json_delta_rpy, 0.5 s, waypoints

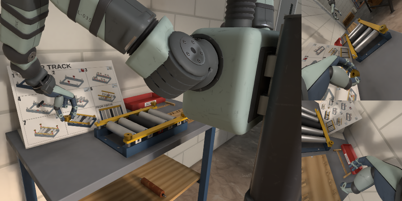R 402 -341 192, -1 0 -100, 91 41 0, 44, tips 12 11 104, 20 68 105, 5 68 105, -8 34 55. L 466 268 118, -1 0 -100, -21 98 0, 19, tips 13 -25 104, 20 -55 105, 5 -57 105, -8 -35 48. Base. Camera -173 524 375, 67 -68 -29, -71 -71 2

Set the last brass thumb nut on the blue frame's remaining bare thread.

{"right": {"position": {"x": 0.2, "y": -0.6, "z": -0.2}, "thumb": {"thumb_x": 0.1, "thumb_y": 0.0, "thumb_z": 0.0}, "index": {"index_x": 0.0, "index_y": -0.2, "index_z": 0.0}, "middle": {"middle_x": 0.0, "middle_y": -0.1, "middle_z": 0.0}, "ring": {"ring_x": 0.0, "ring_y": 0.1, "ring_z": -0.7}}, "left": {"position": {"x": 9.7, "y": -118.5, "z": -12.9}, "rotation": {"roll": -0.4, "pitch": 0.3, "yaw": -2.9}, "grip": 0.05, "thumb": {"thumb_x": 2.4, "thumb_y": -23.0, "thumb_z": -9.1}, "index": {"index_x": -0.9, "index_y": 11.9, "index_z": -2.9}, "middle": {"middle_x": -0.4, "middle_y": 13.2, "middle_z": -5.3}, "ring": {"ring_x": 0.0, "ring_y": -0.2, "ring_z": -0.3}}, "base": {"forward": -0.1, "left": 0.0, "turn_left": 0.0}}
